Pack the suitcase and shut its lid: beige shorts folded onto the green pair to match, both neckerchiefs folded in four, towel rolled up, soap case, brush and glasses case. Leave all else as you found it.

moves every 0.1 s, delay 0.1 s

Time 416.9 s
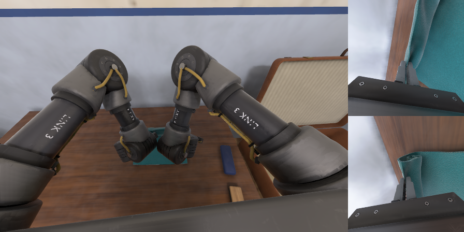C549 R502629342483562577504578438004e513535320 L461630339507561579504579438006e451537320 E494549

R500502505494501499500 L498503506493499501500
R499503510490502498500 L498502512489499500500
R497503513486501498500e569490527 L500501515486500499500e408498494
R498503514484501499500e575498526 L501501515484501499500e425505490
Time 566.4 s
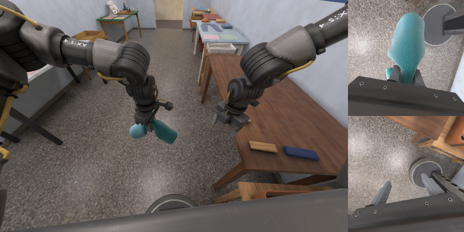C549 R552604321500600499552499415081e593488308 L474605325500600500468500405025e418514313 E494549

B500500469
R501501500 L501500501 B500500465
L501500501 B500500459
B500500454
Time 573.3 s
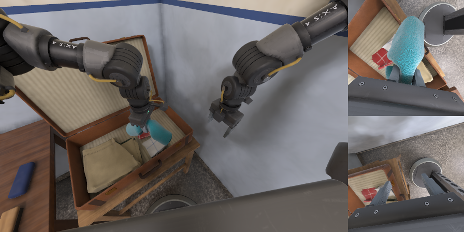C549 R547604323500600499556499417081e587488312 L469605324500600500472500404025e412514307 E491549

hold
R498499499
L499499499
hold
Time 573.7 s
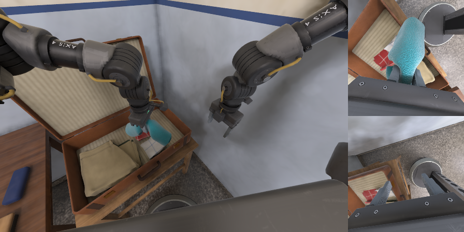C549 R548604324500600499557500418081e589488313 L469604324500600501472501404025e414514310 E491549

hold
L500500500
hold
hold
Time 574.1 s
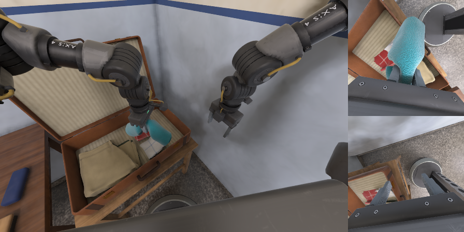C549 R547604324500600499557500418081e589488313 L469604324500600500472500404025e413514309 E491549

hold
R500500500
hold
hold
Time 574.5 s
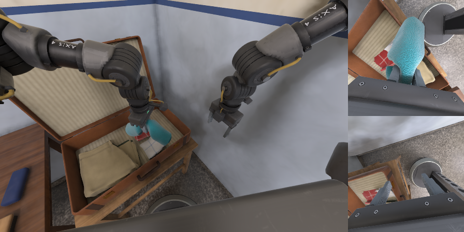C549 R547604324500600499557500418081e589488313 L469604324500600500472500404025e413514309 E491549

hold
L502501505501502500500
L504502511501504499500
L507504519502507498500
L509504524503509498500
L510505527504510498500
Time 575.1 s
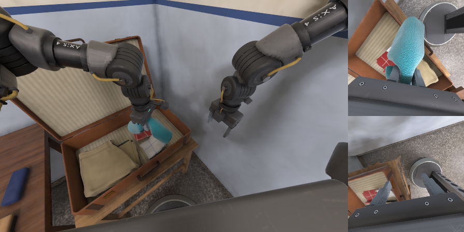C549 R547604324500600499557500418081e589488313 L471605328501600502467502406025e414515310 E491549

L510505527504510498500
L510505527504510498500
L510505526504509498500
L510505526503509497500
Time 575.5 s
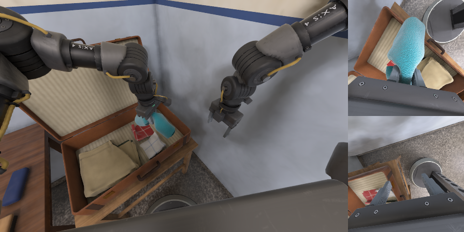C549 R547604324500600499557500418081e589488313 L475607339504600506454507411025e418517312 E491549

L511505526503510497500
L510505527504510498500
L511505527504510498500
L511505526504509498500
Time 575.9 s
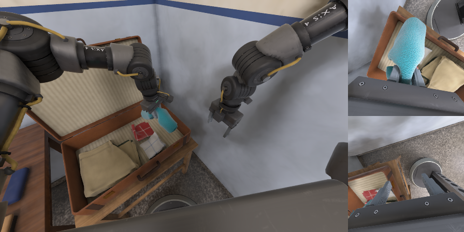C549 R547604324500600499557500418081e589488313 L479610350509599509443512419025e423521314 E491549

L510505526504509497500e512505503
L510505526504510497500
L510504527504510497500
L511505526504510498500
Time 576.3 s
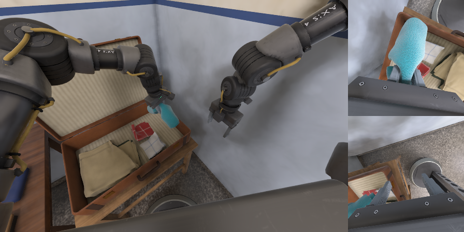C549 R547604324500600499557500418081e589488313 L483612361513598512434518427025e428523315 E491549

L510504526503509498500
L508504521503507498500
L506503515502505498500
L503501507502503499500
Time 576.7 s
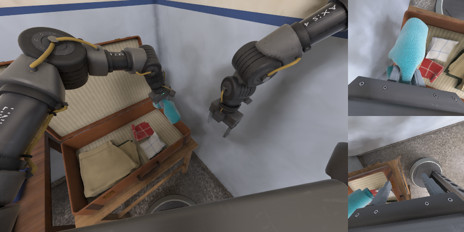C549 R547604324500600499557500418081e589488313 L487614371518597514426523437025e434527316 E491549

hold
L500499500
hold
hold
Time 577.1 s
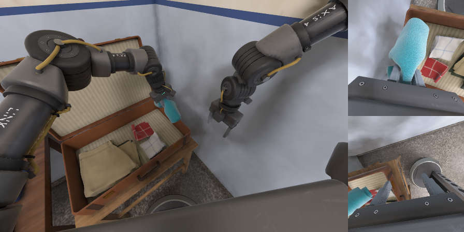C549 R547604324500600499557500418081e589488313 L488614373519597515424525439025e435528317 E491549

hold
hold
hold
hold
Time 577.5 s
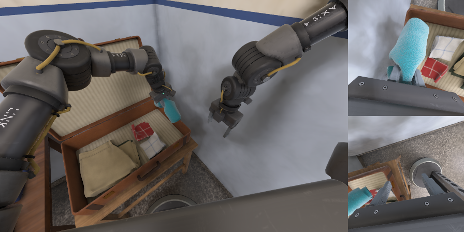C549 R547604324500600499557500418081e589488313 L488614373519597515424525439025e435528316 E491549

hold
hold
hold
hold
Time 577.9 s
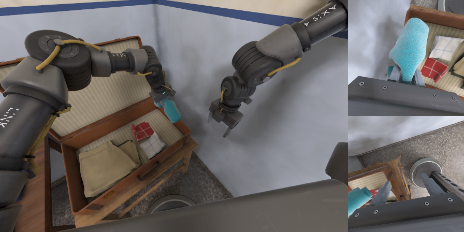C549 R547604324500600499557500418081e589488313 L488614373519597515424524439025e435528317 E491549

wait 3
R500502500e500503500 L500502500e501501500
R500508500e500508500 L500508500e501507500
R500516500e500516500 L500516500e501515500
R500523500e500522501 L500523500e500522500
R500528500e500527504 L500528500e500527501
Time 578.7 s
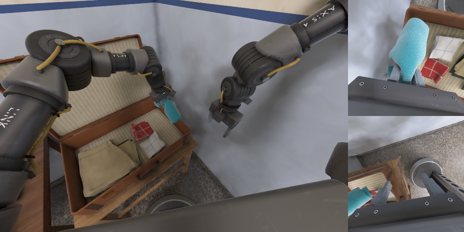C549 R547604324500600499557500418081e589488313 L488615373519597515424524439025e435528317 E491549

R500526500e500525503 L500525500e500525501
R500522499e500522501 L500522500e500522500
R500520499e500520499 L499520499e500520500
R500520499e500521499 L500520499e500520500
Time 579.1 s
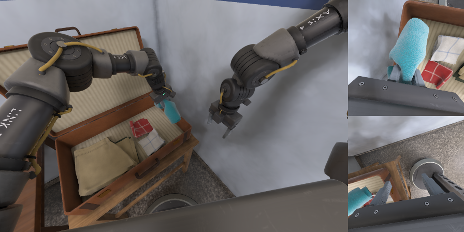C549 R547606324500600499557500418081e588490314 L488616373519597515424524439025e435529316 E491549

R500522500e500522500 L500521500e500522500
R500522500e500522500 L500522500e501522500
R500522500e500522500 L500522500e500522500
R500521500e500521499 L500520500e500521500
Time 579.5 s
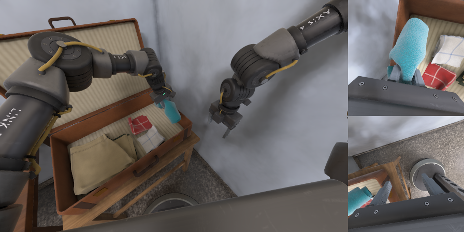C549 R547606324500600499557500418081e588490314 L488616373519597515424524439025e435529317 E491549

R500518500e501519497 L500517499e500520499
R500511500e502513495 L500511500e500514499
hold
hold
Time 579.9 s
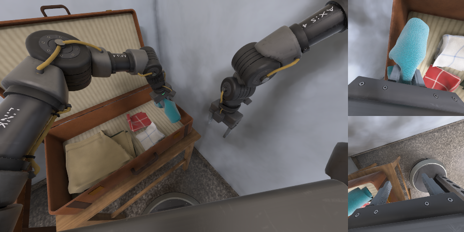C549 R548604324500600499557499418081e589488313 L488615373519597515424524439025e435528316 E491549

L500499499
hold
hold
hold
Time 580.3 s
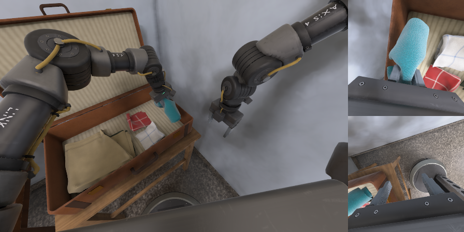C549 R547604324500600499557500418081e589488313 L488614373519597515424525439025e435528316 E491549

hold
hold
hold
L499503500
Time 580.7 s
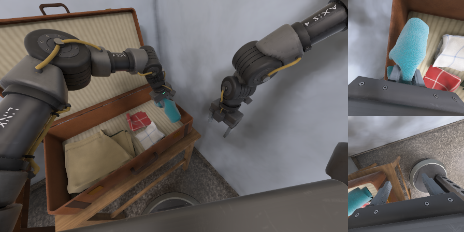C549 R547604324500600499557500418081e589488313 L488614373519597515424525439025e435528316 E491549

L499506500
L499510500
L499513501
L499515501
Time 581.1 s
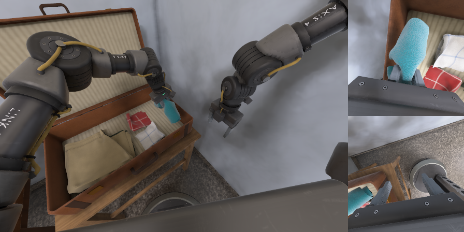C549 R547604324500600499557500418081e589488313 L487616373519597515425524439025e435529317 E491549

L500515501
L500515500501501499500
L500515500
L499514500501500499500
